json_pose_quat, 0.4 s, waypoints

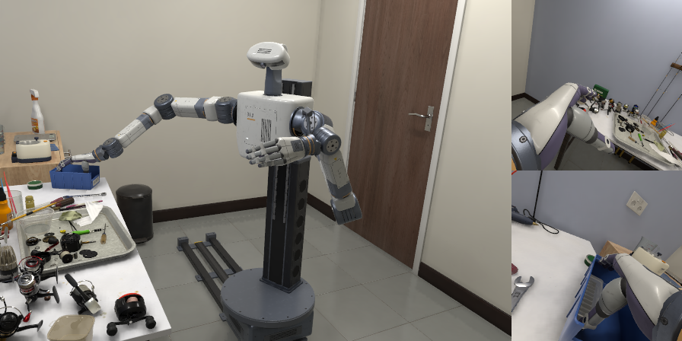R 539 -721 49, 41 -19 -89, 55 -73 41, 96, tips 15 -18 120, 21 111 121, 4 112 122, -12 112 118, -28 109 98. L 516 274 345, 39 -82 -41, -91 -29 -29, 96, tips 15 12 123, 21 -106 124, 4 -106 125, -13 -107 122, -28 -104 102. Base. Camera 1505 1000 671, -77 -57 -29, -60 80 4
{"right": {"position": [0.539, -0.721, 0.049], "rotation": [0.165, 0.915, 0.330, 0.165], "gripper": 0.096, "thumb": [0.015, -0.018, 0.120], "index": [0.021, 0.111, 0.121], "middle": [0.004, 0.112, 0.122], "ring": [-0.012, 0.112, 0.118], "little": [-0.028, 0.109, 0.098]}, "left": {"position": [0.516, 0.274, 0.345], "rotation": [0.211, 0.627, -0.559, 0.500], "gripper": 0.096, "thumb": [0.015, 0.012, 0.123], "index": [0.021, -0.106, 0.124], "middle": [0.004, -0.106, 0.125], "ring": [-0.013, -0.107, 0.122], "little": [-0.028, -0.104, 0.102]}, "base": [0.000, 0.000, 0.000]}

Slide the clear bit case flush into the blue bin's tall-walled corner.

{"right": {"position": [0.554, -0.736, 0.064], "rotation": [0.279, 0.868, 0.340, 0.229], "middle": [0.004, 0.112, 0.123], "little": [-0.028, 0.110, 0.098]}}
